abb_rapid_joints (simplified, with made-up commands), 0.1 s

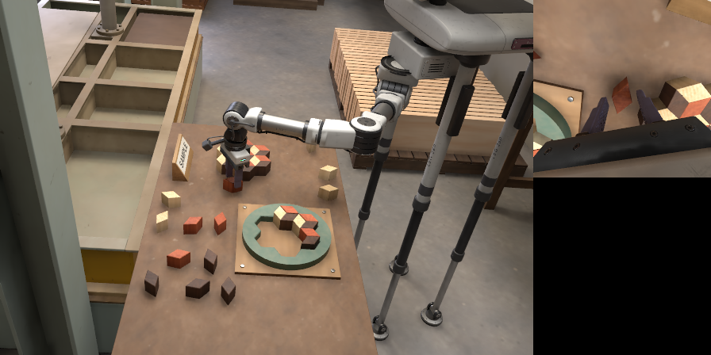R joints -53 94 91 84 86 90 -43, 807 109 46, -1 0 -100, 20 -98 0, 50. Torso joints 616. Base. Camera 1164 1357 1020, -28 -75 -59, -95 29 9
MoveAbsJ [-53.1,93.6,90.6,84.5,86.0,90.2,-42.9], v10, fine, tool0;
g_MoveTo 49.6;
Set_torso [615.6];
Set_base [0.0,0.0,0.0];

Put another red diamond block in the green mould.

g_MoveTo 9.6;
Set_base [0.1,0.1,0.0];
